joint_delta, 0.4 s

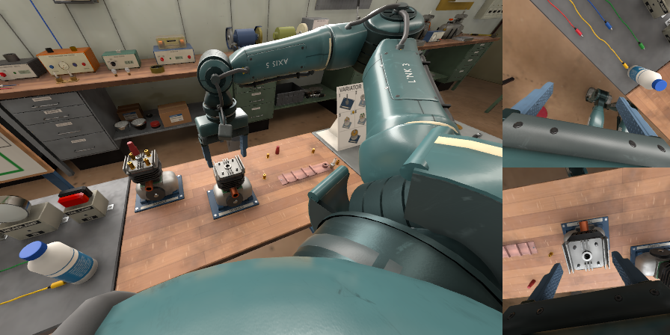R joints 122 53 -117 117 -74 81 72, 399 -225 191, 0 0 -100, 24 97 0, 86. L joints 122 76 -103 106 -77 105 -137, 391 391 259, -1 0 -100, 21 -98 0, 110. Torso joints 262. Base. Head -40 45. Camera 92 -52 497, 54 -46 -71, -64 -77 0

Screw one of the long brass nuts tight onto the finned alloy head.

R514663511537461577149486
